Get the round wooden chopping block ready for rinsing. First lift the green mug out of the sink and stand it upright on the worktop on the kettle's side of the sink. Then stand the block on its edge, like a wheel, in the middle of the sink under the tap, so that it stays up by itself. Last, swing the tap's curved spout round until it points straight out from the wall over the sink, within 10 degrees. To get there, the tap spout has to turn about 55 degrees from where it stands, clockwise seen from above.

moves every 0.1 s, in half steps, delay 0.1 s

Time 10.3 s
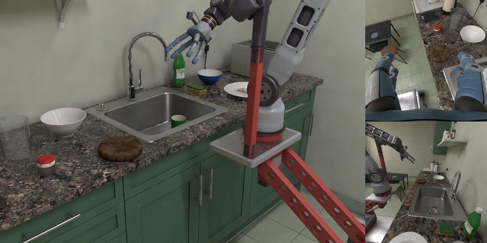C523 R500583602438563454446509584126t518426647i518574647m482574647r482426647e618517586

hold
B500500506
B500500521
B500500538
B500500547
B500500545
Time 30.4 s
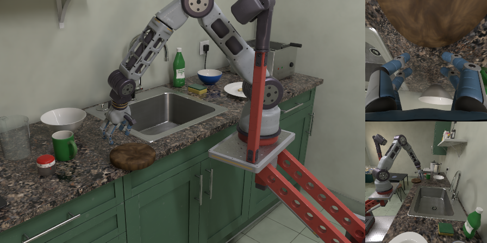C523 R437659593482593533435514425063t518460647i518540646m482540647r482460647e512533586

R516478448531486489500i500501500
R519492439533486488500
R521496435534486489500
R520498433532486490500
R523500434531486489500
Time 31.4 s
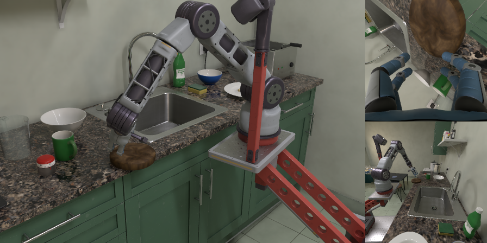C523 R447651562484563576463568436065t519459647i518540646m482540647r482460647e512546553

R522500437531486489500
R523502438532486490500
R524508443534486489500
R524514450533486488500
R525520459531486489500
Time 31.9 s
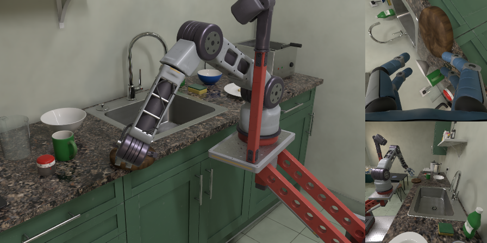C523 R454651546479540589478587456065t519459647i518540646m482540647r482460647e514558536

R527532472531486489500
R529544485531486489500
R532562505531486489500
R533576521531486489500
R529576529528488491500
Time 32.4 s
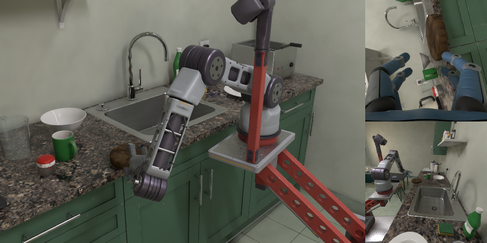C523 R461660540470516594492598481065t519459647i518540646m482540647r482460647e516574523

R526568528522490493500
R519550521515494494500
R510530515509496496500
R504512507
hold
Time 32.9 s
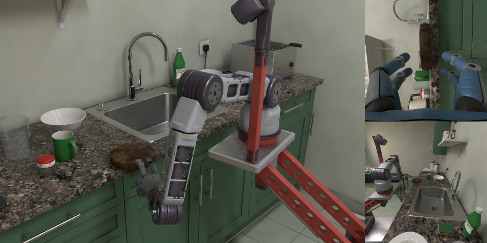C523 R467675546463500593499600500065t519459647i518540646m482540647r482460647e514589518

R500500500
hold
Rt500502500i500498500m500498500r500502500
R497500507t500505500i500495500m500495500r500505500
R492500517t500506499i500491499m500491499r500509499
R486498533t500501500i500499500m500499500r500501500
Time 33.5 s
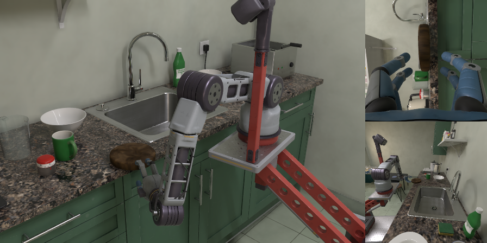C523 R467676547463500593499600500061t519461647i518539646m482539647r482461647e514589518

R483496543t500501500i500499500m500499500r500501500
R480498550
R481498547
R484498537
R491498523
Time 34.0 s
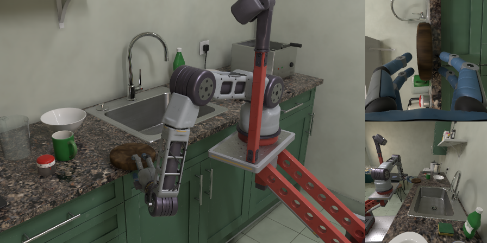C523 R462675558463500593499600500055t519464646i518536646m482536646r482465646e508587524

R495500511
hold
R500500500
hold
Rt500501500i500499500m500498500r500502500
Rt500505500i500495500m500495500r500505500
hold
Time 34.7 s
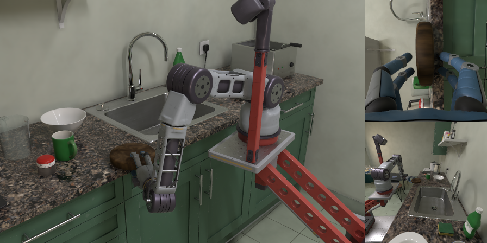C523 R461675561463500593499600500055t519464646i518535646m482535646r482465646e507586526

Rt500505500i500495500m500495500r500505500
Rt500505500i500495500m500495500r500505500
Rt500505500i500495500m500495500r500505500
Rt500505500i500495500m500495500r500505500
Rt500505500i500495500m500495500r500505500
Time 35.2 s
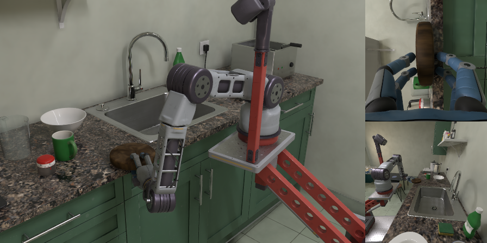C523 R461675561463500593499600500040t519472646i518529646m482528647r482472647e507586526

Rt500505500i500496500m500495500r500505500
Rt500505500i500496500m500495500r500505500
Rt499500500i500496500m500495500r500505500
Rt500499500i500496500m500495500r500499500
Ri500496500m500500499r500499500
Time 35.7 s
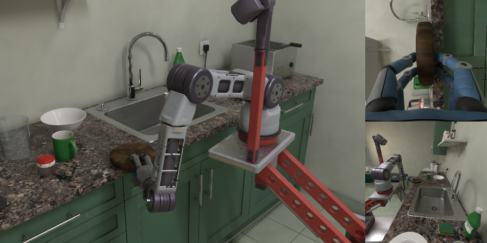C523 R461675561463500593499600500029t518477647i518522646m482522647r482477647e507586526

Rt500507498i500493498m500492497r500509497
Rt500518494i500478491m500477490r500526490
Rt500528488i500465481m500463481r500539480
Rt500529486i500461478m500460478r500541477
Rr500540478
R500498500
R500490500
R498476504498502501500
R496452512494504502500
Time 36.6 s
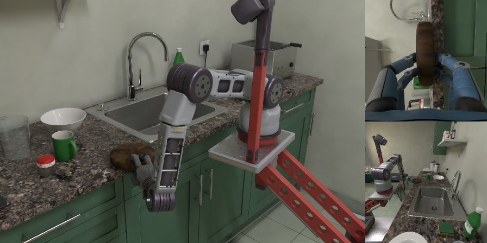C523 R461674561463500593500600500024t519479646i518520646m482520646r482479646e507586526

R496432527489504502500
R499428552480504506500
R500436578474506508500
R501446594470508509500
R500452597468508507500
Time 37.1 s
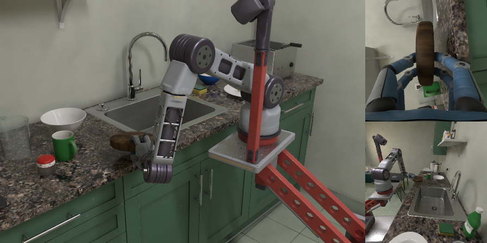C523 R460659572466514593496599484024t519479646i518520645m482520646r482479646e508564538

R503454597467506508500
R503456597467506508500
R504456599467508508500
R503456600468508507500
R504458599467508508500
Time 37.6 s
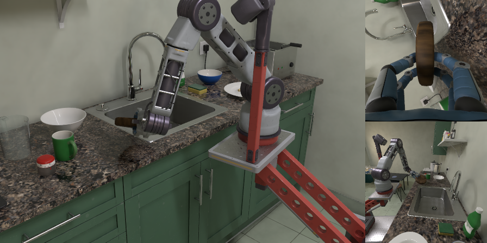C523 R460649599470542586488588453024t519479646i518519645m482520646r482479646e515537565

R506460598467508508500
R510464597468510510500
R513470598470512509500
R516474595470512509500
R520478593470514509500
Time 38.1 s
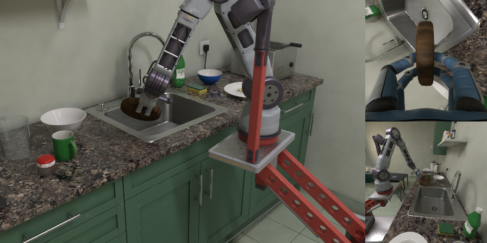C523 R462640626473565571478567429024t519479646i518519645m482520646r482479646e531521591

R523482591470516509500
R525488590470518509500
R528492587472518509500
R528496585474520508500
R532500582473522506500
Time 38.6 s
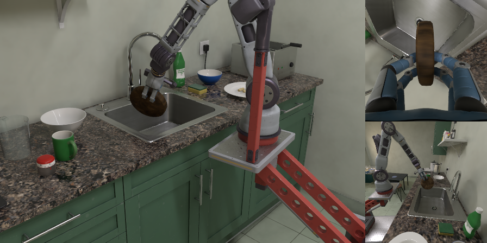C523 R469638651477582552462542417024t519479646i518519645m482519646r482479646e544515606

R536504582473522506500
R536508582474524508500
R538512581476524507500
R536522582476522507500
R532532580477522506500
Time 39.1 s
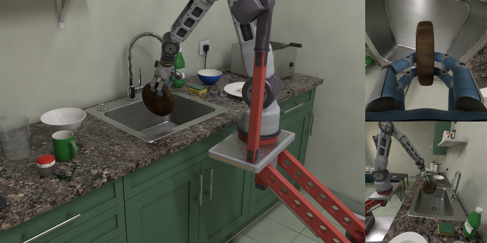C523 R478641672481592533443517420024t519479646i518519645m482519646r482479646e547516617

R522548572481518503500
R515560558485514503500
R505568543489510502500
R497570528
R491574518498502501500
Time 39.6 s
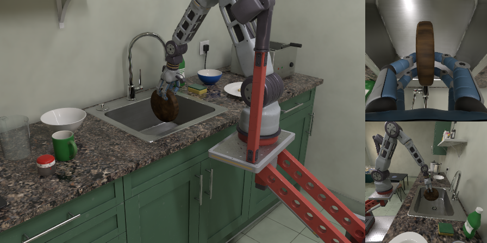C523 R483656689482596519431501428024t519479646i518519646m482519646r482479646e539524635

R489574512
R489570512
R488562511
R491546508
R495530503
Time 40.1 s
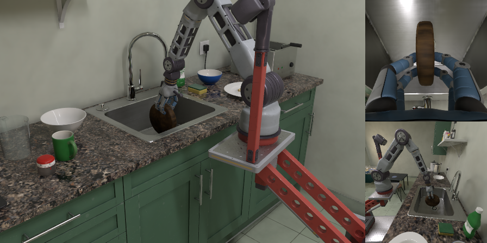C523 R480676694482597518430500428024t519479646i518519646m482519646r482479646e528535647

R498510501
hold
R500496500
hold
hold
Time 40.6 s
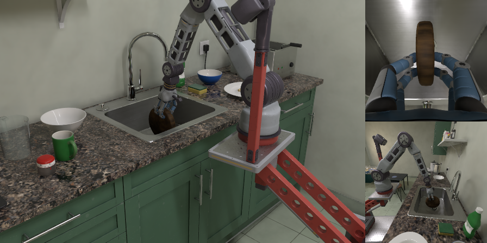C523 R479680694481597518430500428024t519479646i518519646m482519646r482479646e525538650

R500500500
R500504500
R500508500
R502508499
R502508499
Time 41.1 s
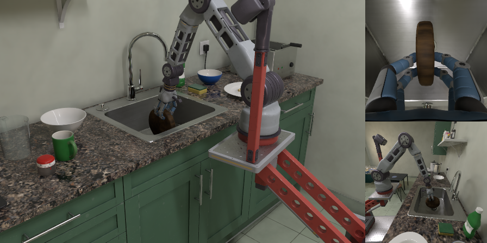C523 R479682694481597518430500428024t519479646i518519646m482519646r482479646e524540650

R500508500
R500508500
R500508500
R502506499
R500508500
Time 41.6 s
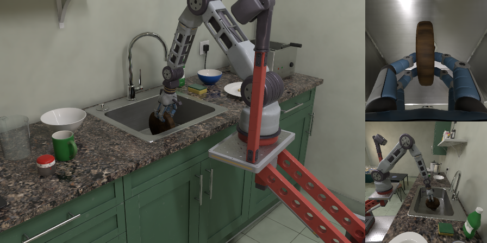C523 R479685694481597518430500428024t519479646i518519646m482519646r482479646e523542652

R500496500
hold
hold
hold
hold
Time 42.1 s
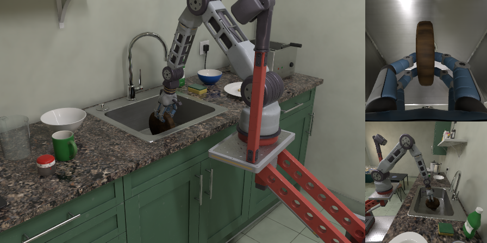C523 R479685694481597518430500428024t519479646i518520646m482520646r482479646e523542652

hold
R500502500t500516494i500477491m500477491r500524490
Rt500502500i500497500m500497500r500503500
Rt500499500i500500501m500500501r500499500
Ri500501500m500501500
R502504499t500500499r500500499
R502502499t500500499i500500499m500500499r500500499
R503490498t500496500i500503499m500503499r500496500
R505474497t500491500i500510500m500510499r500491500
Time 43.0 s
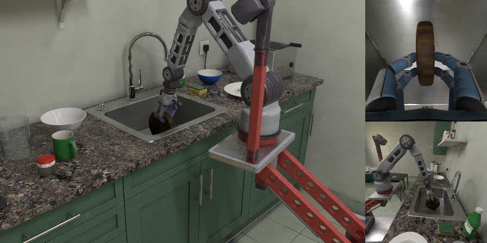C523 R479685694481596518430500428029t519477646i518522646m482522646r482477646e523542652

R510448490t500488501i500513500m500513500r500489500
R514428485t500493501i500510501m500510501r500492501
R518408488i500505500r500496500
R521398495500498500500m500501500
R523396513501494502500
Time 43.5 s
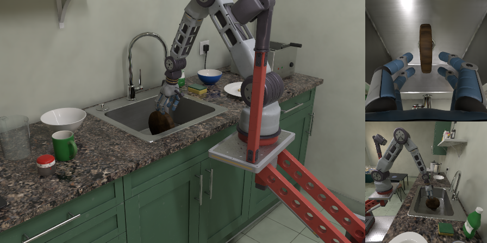C523 R482670692481596519430500428051t519466647i518534646m482534647r482466647e532531644

R524404535501492502500
R524414556501488502500
R526422570502486503500
R525428580503486505500
R525428582503484505500
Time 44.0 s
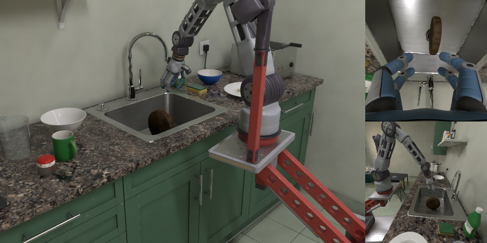C523 R489645702477596518437500422051t519466647i518534646m482534646r482466646e547521637

R525430582502484503500
R523430581503486505500
R523432581503486505500
R525432580503484505500
R522438575503486505500
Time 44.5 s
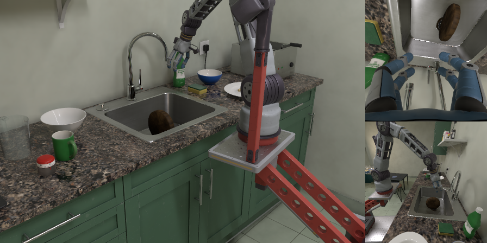C523 R495625724470594517449499414051t519466647i518534646m482534646r482466646e554521641

R519446564504488502500
R513462544503492501500
R508476526501496502500
R503490512501498502500
R502498506
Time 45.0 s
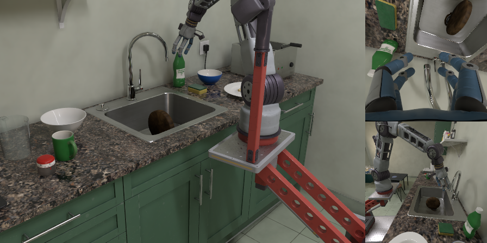C523 R499612739466593515458500409051t519466647i518534646m482534646r482466646e556524647

hold
hold
R491504504t500502499i500499500m500499500r500502500
R478506510t500505499i500496500m500495500r500505500
R461512517t500505500
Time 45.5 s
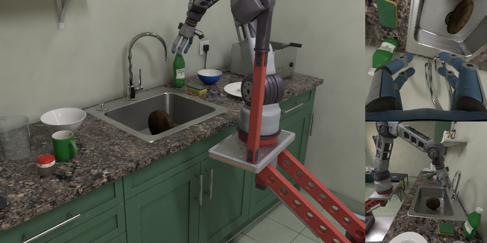C523 R498612740466593516458500409050t519467646i518534646m482534646r482466646e556524648

R448514523t500504500i500496500r500505500
R441518528t500503500i500496500m500496500r500504500
R444516528t500502500i500496500
R456512520t500503499i500495499m500495499r500505499
R472508512t500511497i500484496m500484496r500516495
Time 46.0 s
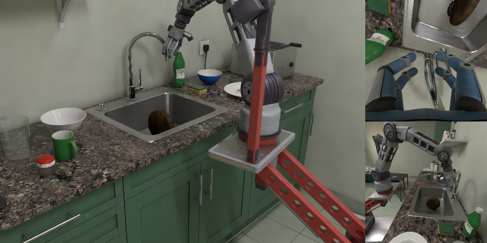C523 R484616746466593516458500409039t519473646i518528646m482527646r482473646e548531656

R487502506t500500501i500499500m500500501r500501500
R495502503m500503501r500497501
Rt500494502r500492503
hold
Rt500503500i500500501m500499501r500501501
